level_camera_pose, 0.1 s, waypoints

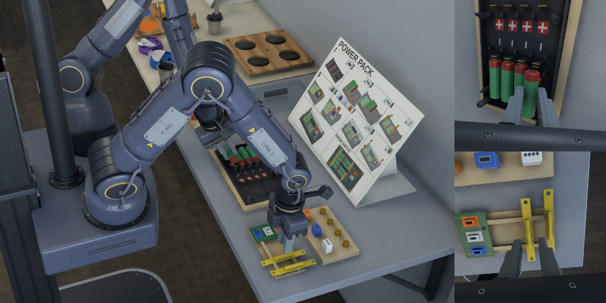R 154 1102 1033, 0 100 0, 35 0 -94, 22. L 26 1129 1403, 35 93 13, -87 38 -33, 17. Base. Camera 1169, 1 63 78, 100 -2 0
R539775508500600500535500406022 L506782601535593513413538467017 B500500500

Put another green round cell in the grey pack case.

R538776508 L507783601535593513413538467000 B501499500
